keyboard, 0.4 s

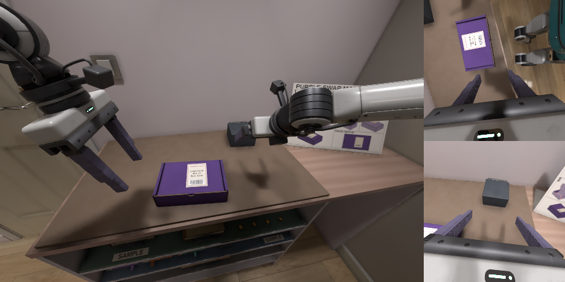R 159 287 415, -5 72 69, 100 0 8, 128. L -195 248 228, 21 98 6, 5 5 -100, 80. Base. Camera 436, 0 59 81, 100 0 0

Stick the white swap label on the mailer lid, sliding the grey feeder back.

esc
